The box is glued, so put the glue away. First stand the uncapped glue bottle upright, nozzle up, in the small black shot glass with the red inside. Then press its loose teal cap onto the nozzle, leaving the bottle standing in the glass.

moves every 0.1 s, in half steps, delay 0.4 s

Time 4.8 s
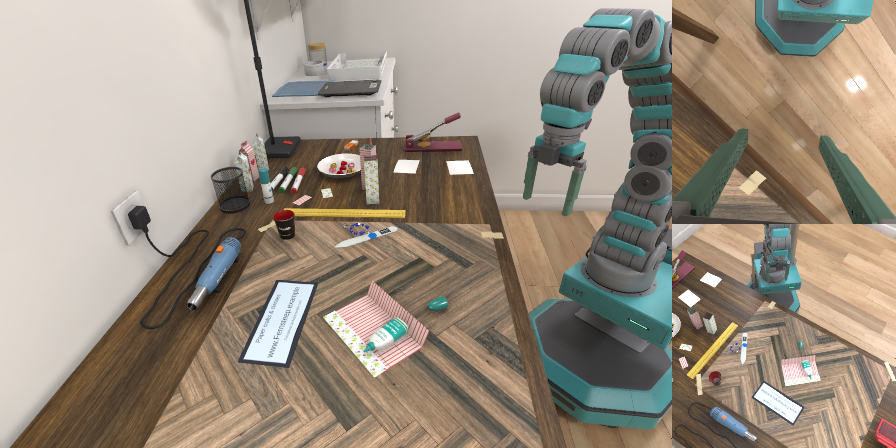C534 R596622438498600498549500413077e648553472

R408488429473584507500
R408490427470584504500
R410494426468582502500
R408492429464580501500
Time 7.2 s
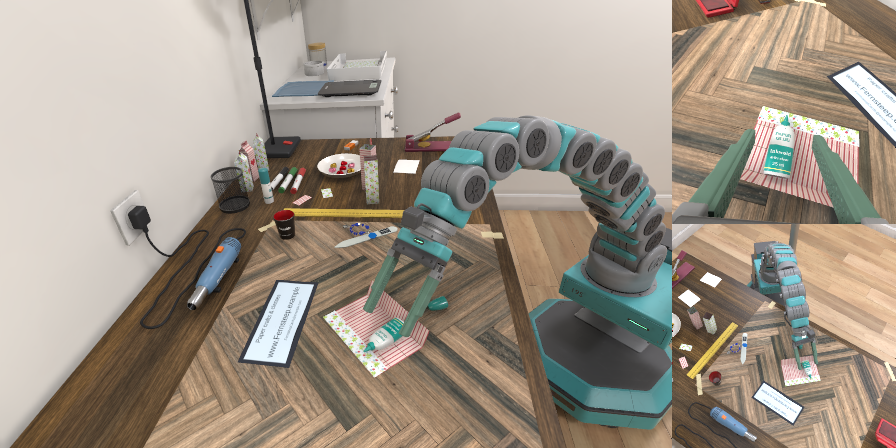C534 R505625366448571452432499573064e594584430

hold
hold
hold
R500508498500500500497
R497520495
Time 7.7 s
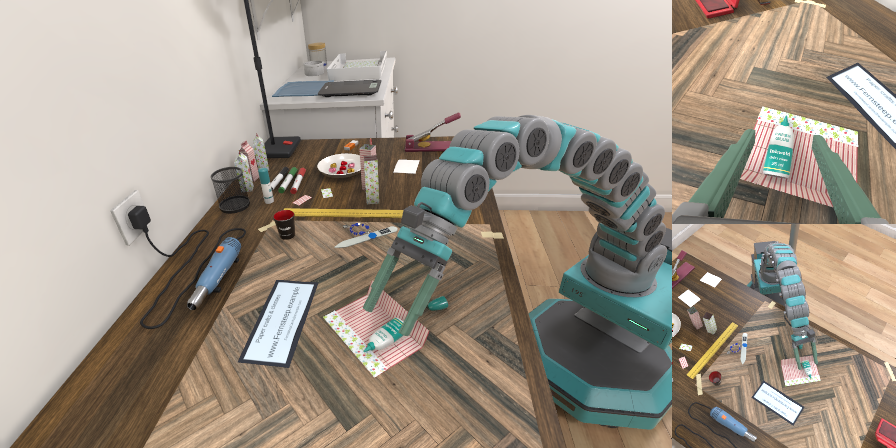C534 R505624367448571452432499573064e594584431

R495532493498500498500
R495538495
R497530496500500500497
R500516498500500500497
hold
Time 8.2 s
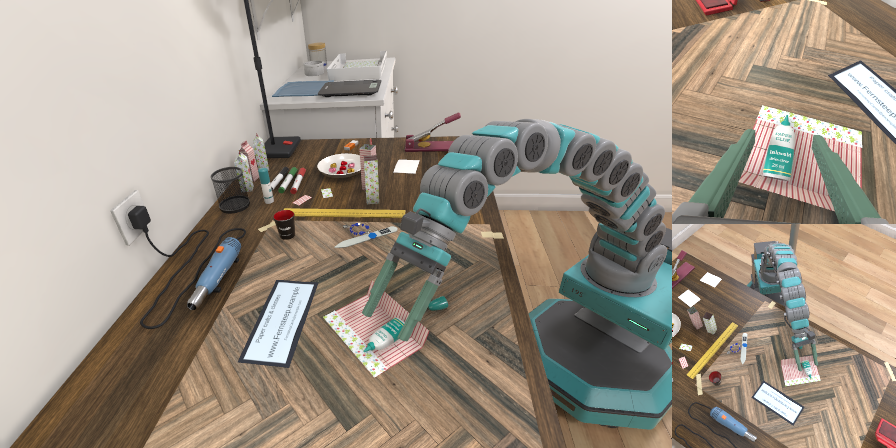C534 R504629365449571451432500573061e593585430

R500500502500500500497
R500500502
R500500502500500500497
hold
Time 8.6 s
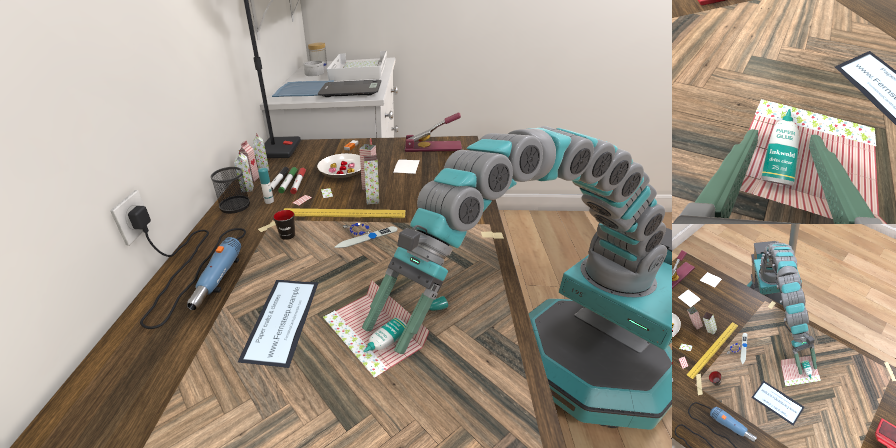C534 R504633365449571451432500573058e593587429

R500500502500500500497
hold
R502500502500500498497
hold
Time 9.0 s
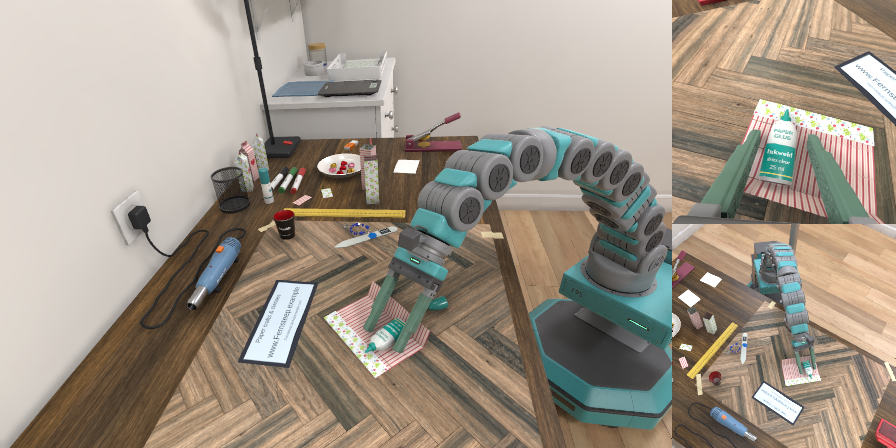C534 R504633365448571452432500573052e593587429

R502500502500500500497
hold
R500500500500500500497
hold
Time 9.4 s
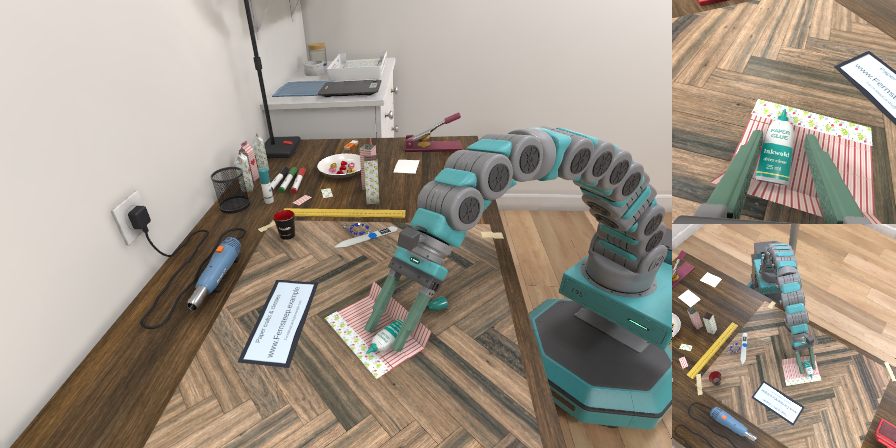C534 R504633365448571451432501573047e593587429

R502500502502498498497
hold
R500500502500500500497
hold
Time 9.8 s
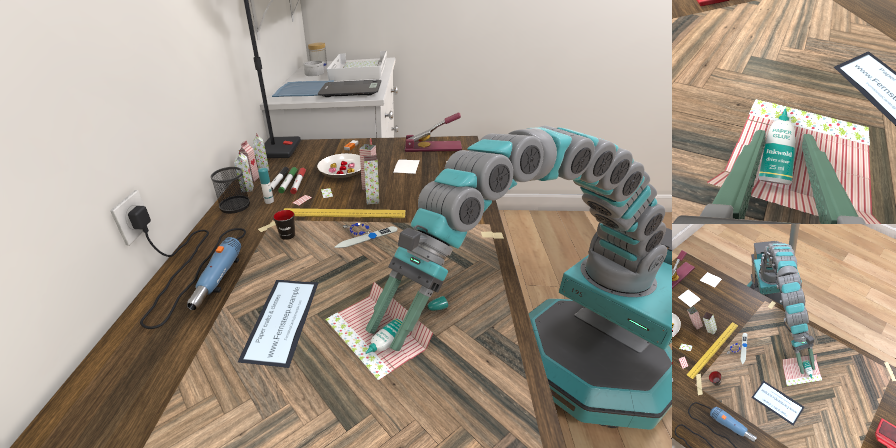C534 R503633365448570451432500573042e593587429

R500500502500500500497
hold
R502500502500500500497
hold
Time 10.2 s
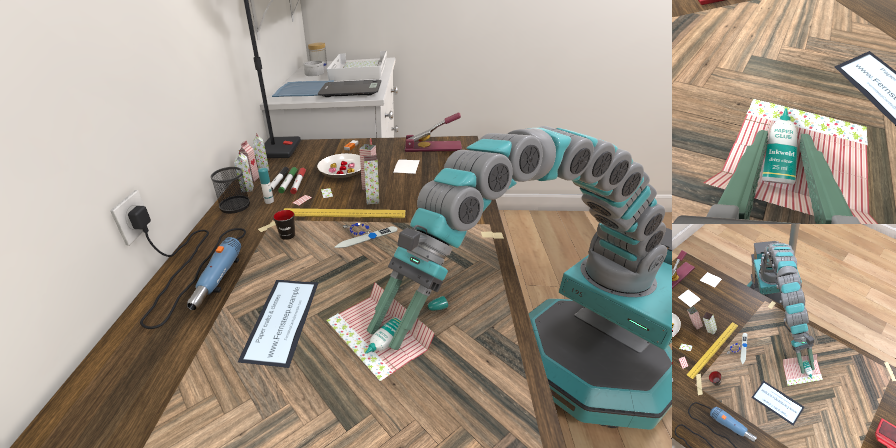C534 R504633365448571451431500573036e593587429

R502500500500500498497
hold
R500500502500500500497
R500500502500500500497
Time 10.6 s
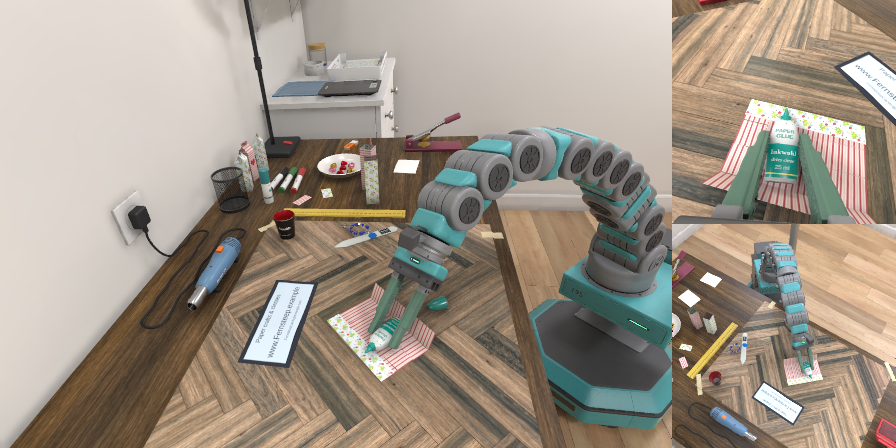C534 R504633365448570451432500573032e593586430

R500500502500500500497
R500500502500500500497
hold
hold
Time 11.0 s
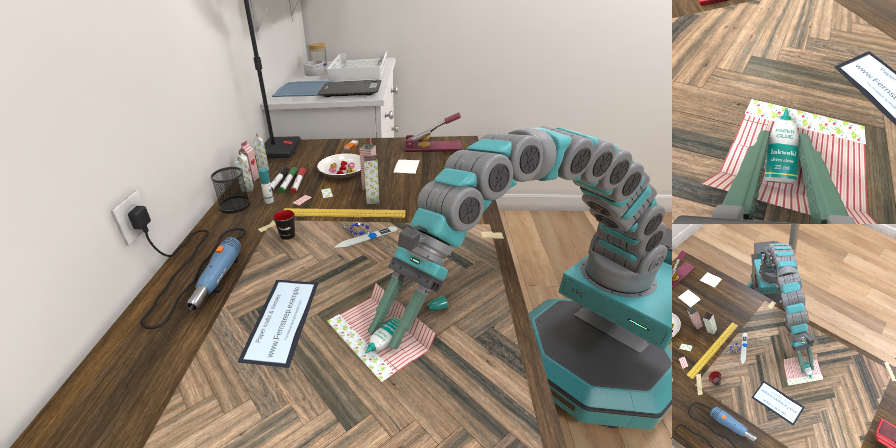C534 R504633365448570451432500573032e593587429

R503482504502496498500
R505462505502492498500
R511446514504484499497
R519442525505476497500
R527442535505470495500
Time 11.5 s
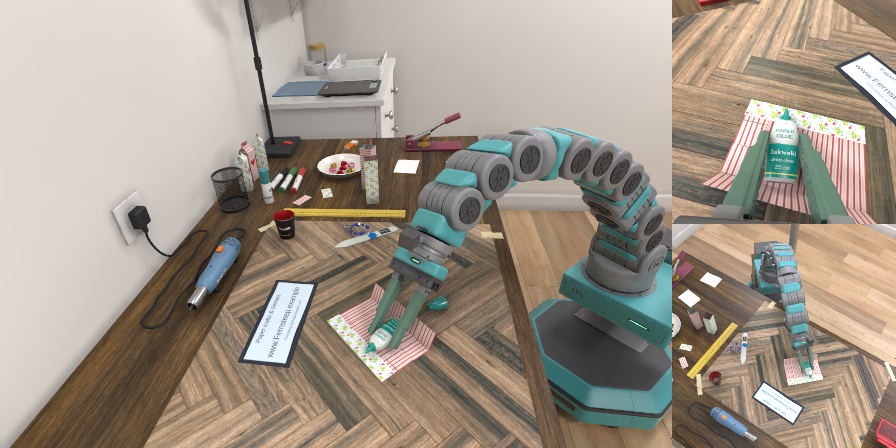C534 R504632365449571451431500572032e592587430

R550454557505458495500
R571468582505446495500
R584486595505440495500
R585508597503442495500
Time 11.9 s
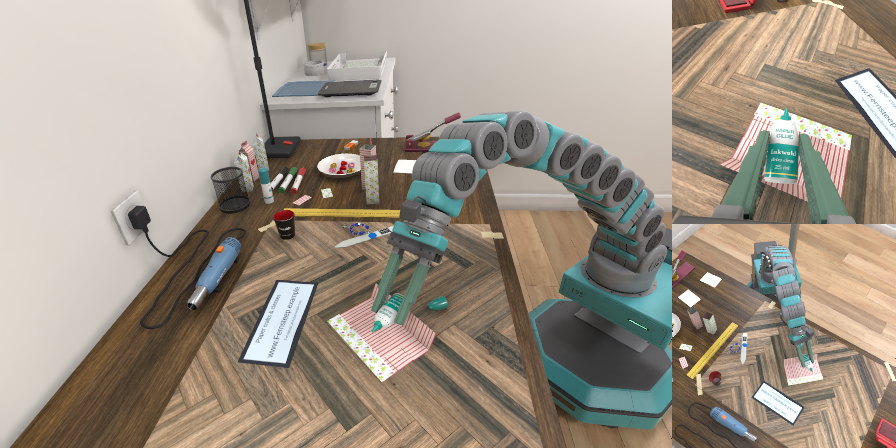C534 R508620369459574446420499560032e588586434

R584522595499446496500
R586528595497448496500
R584532595495452497500
R583534598495456497500
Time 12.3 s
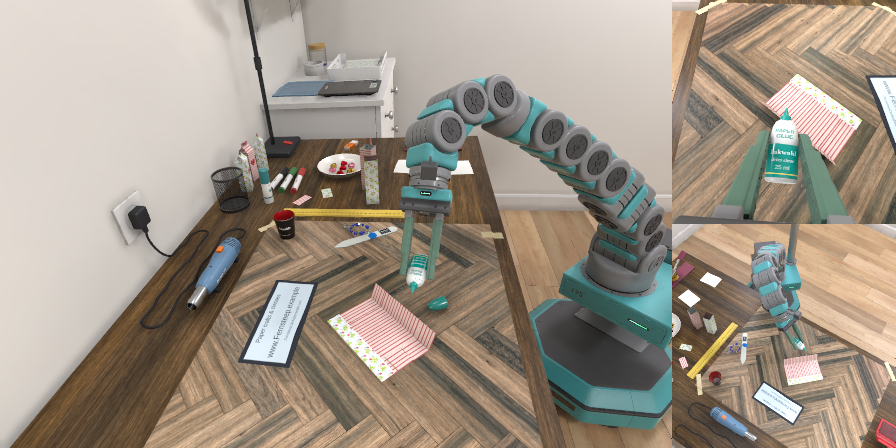C534 R524617387485576437403500523032e590580453

R582536596495460497500
R575534589494464499500
R564530575496474499500
R547526554497482496500
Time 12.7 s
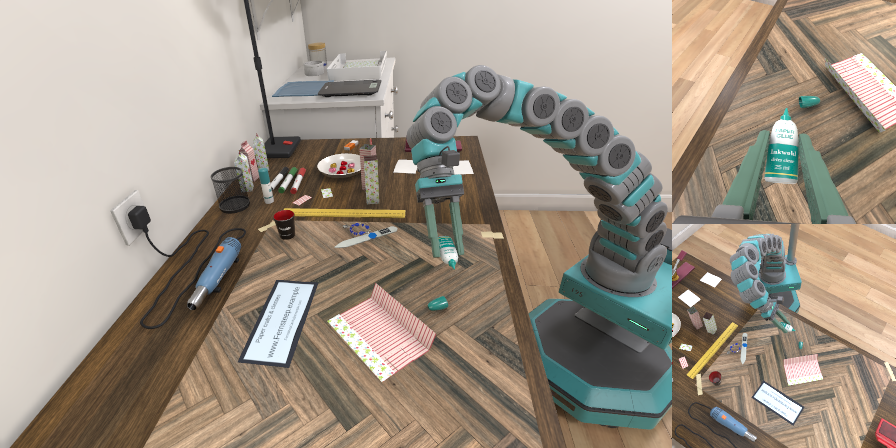C534 R543624408508574433401501488032e595577472

R527518531
R509510513500496500514
Re499494494
R502500502
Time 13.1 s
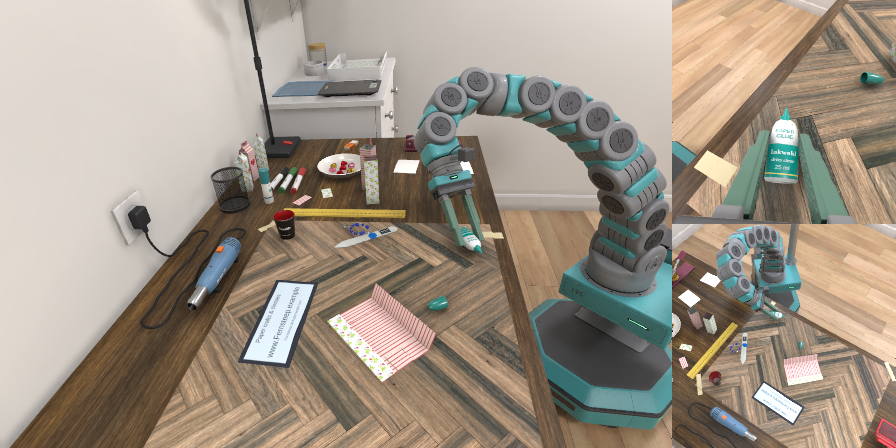C534 R557631423522570433405500469032e600578485

hold
R504498499
hold
hold
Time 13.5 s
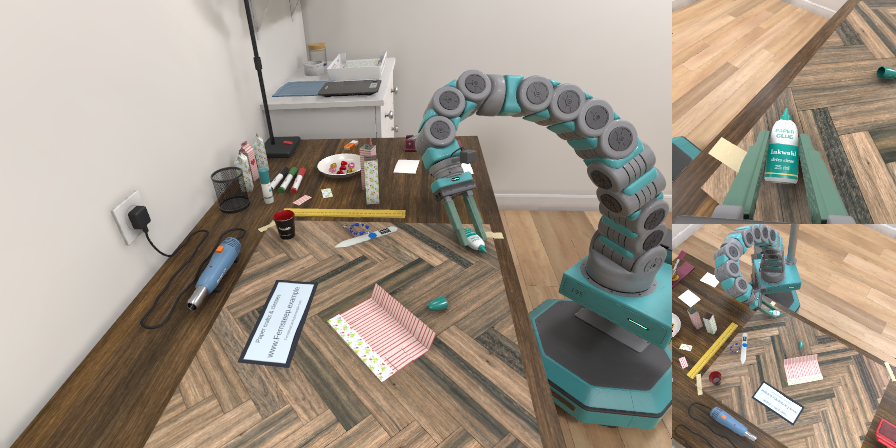C534 R558633425523570433405500468039e600577486

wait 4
R502500500
hold
hold
R502498500502500500500
R504498497511500504500
